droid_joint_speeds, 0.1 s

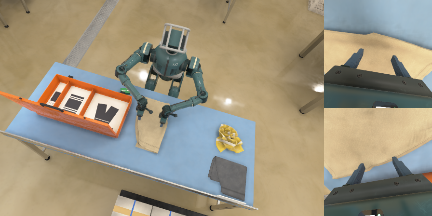R joints 97 22 -103 81 -82 81 -33, 519 -90 66, 0 0 -100, 100 1 0, 79. L joints 97 24 -103 82 98 -80 -34, 520 103 66, 0 -1 -100, 100 0 0, 80. Torso joints 318. Base. Camera 1276 82 1599, -50 -1 -87, -26 96 14

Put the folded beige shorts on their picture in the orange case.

[-0.20, -0.06, -0.08, -0.08, -0.14, -0.18, 0.01, 0.28, -0.16, -0.03, -0.14, -0.01, -0.15, 0.24, 0.09, 0.27, 0.007, 0.000, 0.000, 0.00]
